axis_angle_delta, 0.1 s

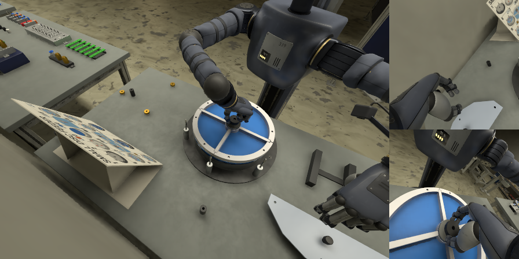R 420 102 132, 0 -1 -100, -95 32 0, 33, tips 15 23 124, 24 71 125, 6 72 125, -10 40 64, -21 39 57. L 521 451 242, 0 0 -100, -100 -1 0, 24, tips 15 -27 125, 24 -66 126, 6 -66 125, -10 -40 66, -22 -39 60. Base. Camera 812 346 641, -38 -47 -80, -79 61 1

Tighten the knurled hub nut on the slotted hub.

right position: -0.1 -0.1 0.0; rotation: 0.00 -0.02 -1.00 26.6; gripper: 1.7; thumb: 0.2 1.9 -0.5; index: -0.1 -1.0 -0.2; middle: 0.0 -1.0 -0.3; ring: 0.0 0.0 -0.3; little: 0.1 0.0 -0.2
left position: 0.0 -0.1 0.0; gripper: 2.4; thumb: 0.0 0.0 0.0; index: 0.0 0.0 0.0; middle: 0.0 0.0 0.0; ring: 0.0 0.0 0.0; little: 0.0 0.0 0.0
base: 0.0 0.0 0.0
